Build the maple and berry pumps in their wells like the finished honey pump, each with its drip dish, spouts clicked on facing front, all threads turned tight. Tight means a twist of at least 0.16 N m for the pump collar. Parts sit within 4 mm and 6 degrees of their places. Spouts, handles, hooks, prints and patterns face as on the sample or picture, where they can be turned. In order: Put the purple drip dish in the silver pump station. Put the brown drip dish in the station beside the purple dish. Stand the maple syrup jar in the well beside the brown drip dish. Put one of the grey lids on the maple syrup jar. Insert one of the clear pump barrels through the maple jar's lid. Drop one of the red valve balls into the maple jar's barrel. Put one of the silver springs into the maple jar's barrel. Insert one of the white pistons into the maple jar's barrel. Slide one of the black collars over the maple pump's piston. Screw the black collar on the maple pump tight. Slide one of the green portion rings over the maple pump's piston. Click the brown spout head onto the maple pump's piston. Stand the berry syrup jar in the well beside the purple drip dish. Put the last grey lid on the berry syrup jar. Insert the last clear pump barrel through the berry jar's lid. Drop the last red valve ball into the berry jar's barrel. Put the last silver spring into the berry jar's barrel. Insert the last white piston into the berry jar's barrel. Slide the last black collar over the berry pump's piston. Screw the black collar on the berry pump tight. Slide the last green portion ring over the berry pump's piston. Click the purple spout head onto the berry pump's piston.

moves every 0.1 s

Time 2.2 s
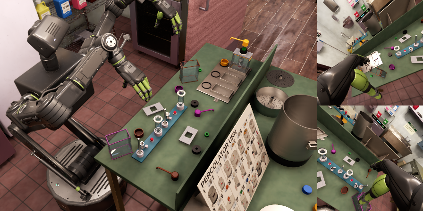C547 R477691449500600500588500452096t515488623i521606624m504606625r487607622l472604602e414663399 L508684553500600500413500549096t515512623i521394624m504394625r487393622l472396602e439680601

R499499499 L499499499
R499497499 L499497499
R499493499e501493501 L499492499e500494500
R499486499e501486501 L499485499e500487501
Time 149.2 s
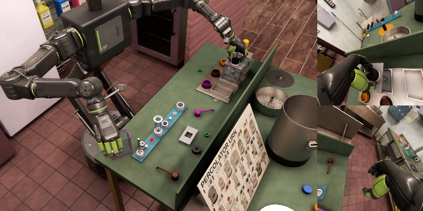C547 R459702392500600500546500411050t515514624i521579625m504580625r488580622l473582609e373664431 L602727548501600500400501505046t515484625i524423626m506423625r490460566l478461560e540676616

L499499500500451500500
L498500501501451500500e510498453
L498499501501453500500
L499498501501460500500
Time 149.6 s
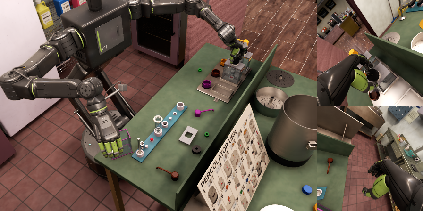C547 R459702391500600500546500411050t515514624i521579625m504580625r488580622l473582609e373664431 L602726548501600500428501431046t515484625i524423626m506423625r490460566l478461560e544676598

L498500501500468501500t500495500i500505500m500505500
L498500501500481501500
L499499501500492500500t500495500i500505500m500505500
L500499501500498500500t500495500i500506500m500505500
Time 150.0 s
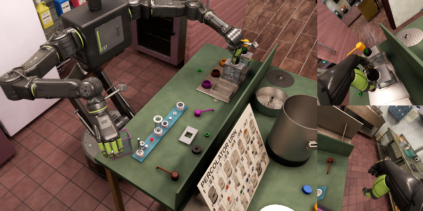C547 R459702391500600500546500411050t515514624i521579625m504580625r488580622l473582609e373664431 L601727548500600500453500412038t515480625i524428626m506428625r490460566l478461560e545677588

L499499501t500500499i500501500m500505500
Lm500502500
Lt500488498i499506499m500504499r500500499l500500499
Lt501478495i499511497m500507497r500500497l501500497
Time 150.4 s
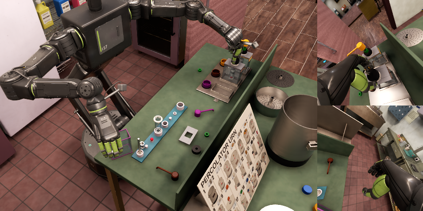C547 R459702391500600500546500411050t515514624i521579625m504580625r488580622l473582609e373664431 L601727548500600500453500412036t515480624i524429626m506430626r490460566l478461560e545677588

L500499501500502500500t501478495m500508497
L500499501500511500500i499511497r500500497
L500500501500522500500m500509497r500500497l501500497e499496523
L500500501500535500500
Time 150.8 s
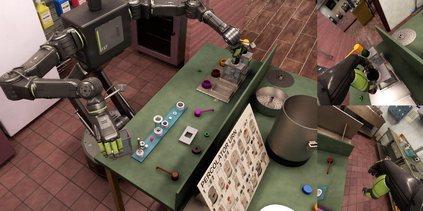C547 R459702391500600500546500411050t515514624i521579625m504580625r488580622l473582609e373664431 L602727548500600501443501418033t515478624i524430625m506430625r490460563l479461557e545676593

L500500501500544500500t502479495r500500497
L500500501499547500500r500500497l500500498
L500500501499548500500e491497543
L499500500500548500500t503477494i498512497m500510496r499499498l500499498
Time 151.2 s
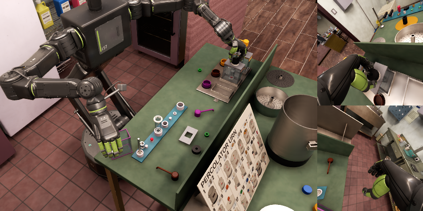C547 R458702392500600500546500411050t515514624i521579625m504580625r488580622l473582609e373664431 L602727548501600500405501469033t515478624i524430625m506431625r491460559l479461554e542675612

L499500500500547500500t503474493i498514497m500511496r499499498
L499500500499547500500t503472492m500512496
L499500500499545500500r500499499l500499499
L500500501500542500500i498515496
